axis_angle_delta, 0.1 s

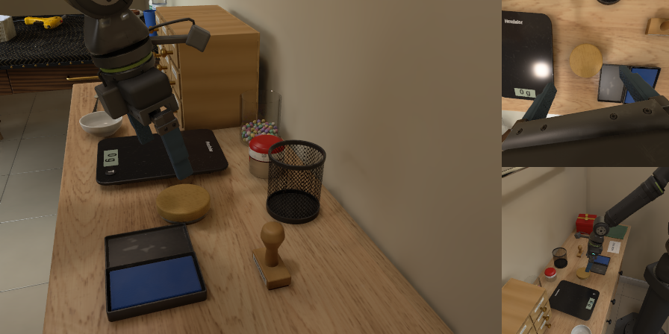R 399 -217 110, 22 -12 -97, -47 -88 0, 110. Camera -2 -553 376, 78 39 -49, 46 -89 2

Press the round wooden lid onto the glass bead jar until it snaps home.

position: 0.0 0.0 0.0; rotation: -0.11 -0.82 0.56 0.2
